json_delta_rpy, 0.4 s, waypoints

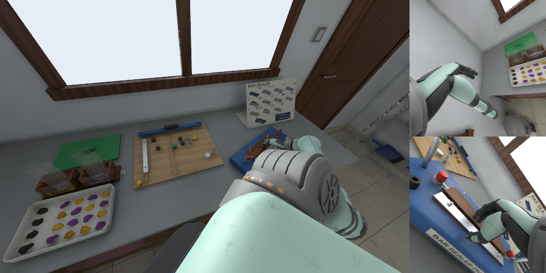R 67 -664 873, 17 -11 -98, 96 -19 19, 33, tips 12 16 104, 20 62 105, 5 62 106. L 385 327 1345, 0 0 -100, -100 0 0, 81, tips 13 10 103, 18 -89 104, 3 -90 105. Base. Head -52 44. Camera 68 -65 1449, 41 -57 -72, -79 -62 4

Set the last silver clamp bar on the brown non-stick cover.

{"right": {"position": {"x": 3.3, "y": 2.3, "z": 14.5}, "rotation": {"roll": 0.0, "pitch": 0.5, "yaw": -0.1}, "thumb": {"thumb_x": 0.1, "thumb_y": -0.3, "thumb_z": 0.0}, "index": {"index_x": 0.0, "index_y": 0.1, "index_z": 0.0}, "middle": {"middle_x": 0.0, "middle_y": 0.1, "middle_z": 0.0}}, "left": {"position": {"x": 0.5, "y": 0.2, "z": -0.2}, "rotation": {"roll": 0.0, "pitch": 0.1, "yaw": 0.0}}, "base": {"forward": -0.3, "left": -0.3, "turn_left": 0.0}}
